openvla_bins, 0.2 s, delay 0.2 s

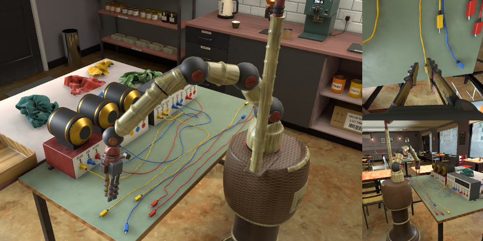R -308 318 1529, -13 91 40, 74 35 -57, 24. Base. Camera 1135, 1 -86 -51

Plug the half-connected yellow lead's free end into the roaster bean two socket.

126 136 128 129 122 125 45 128 128 128
